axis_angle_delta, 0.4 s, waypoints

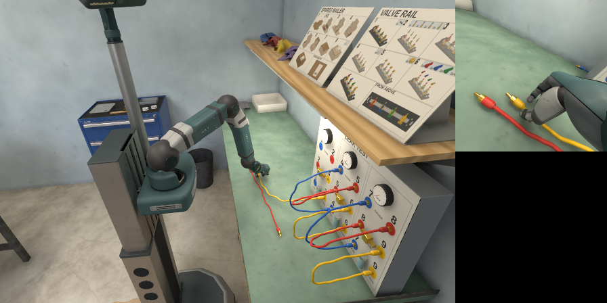R 495 401 15, -8 37 -93, 97 23 0, 10, tips 16 29 124, 15 64 125, 6 44 74. Base. Camera 264 -769 909, 3 86 -52, 100 -7 -6

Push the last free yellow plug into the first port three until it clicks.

position: 0.1 -0.1 -0.2; rotation: -0.02 0.28 -0.96 0.2; gripper: 0.4; thumb: -0.1 0.5 0.0; index: 0.1 -0.4 0.0; middle: 0.0 0.0 0.0
base: 0.0 0.0 0.0
